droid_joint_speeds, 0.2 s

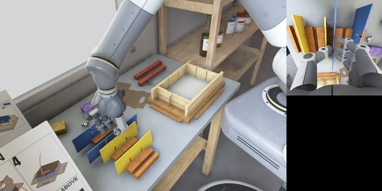R joints -58 35 -11 110 -4 36 20, 423 395 96, 9 2 -100, 96 26 10, 12, tips 0 -18 176, 30 16 178, 0 17 178, -30 16 178. Torso joints 805. Camera -114 569 675, 67 -39 -62, -55 -84 -6

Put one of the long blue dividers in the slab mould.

[0.02, 0.11, 0.03, -0.01, 0.05, -0.12, 0.02, 0.92, 0.000, 0.000, 0.000, 0.000, 0.000, 0.000, 0.000, 0.000, 0.000, 0.000, 0.000, 0.000, 0.000]
